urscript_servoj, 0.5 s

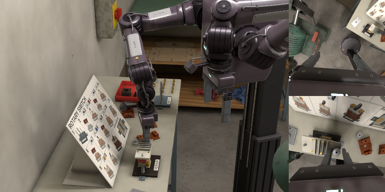R joints 81 17 -107 100 -72 -12 -1, 382 -20 105, 0 0 -100, -11 -99 0, 34. L joints 28 139 -9 132 -76 48 121, 286 387 446, 0 0 -100, 0 -100 0, 110. Torso joints 881. Base. Camera 767 1374 1068, -23 -85 -47, -96 27 -2
servoj([1.4143, 0.2902, -1.8735, 1.7428, -1.2509, -0.2076, -0.0171]) # right
rq_move(176) # right
servoj([0.4865, 2.4224, -0.1610, 2.2957, -1.3197, 0.8358, 2.1181]) # left
rq_move(0) # left
set_torso([0.881])
set_base([0.000, 0.000, 0.0000])

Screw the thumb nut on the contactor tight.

servoj([1.5247, 0.2544, -1.9969, 1.7641, -1.1435, -0.1305, -0.8387]) # right
servoj([0.4885, 2.4256, -0.1602, 2.2942, -1.3220, 0.8402, 2.1147]) # left
set_torso([0.880])
set_base([0.000, 0.000, -0.0004])
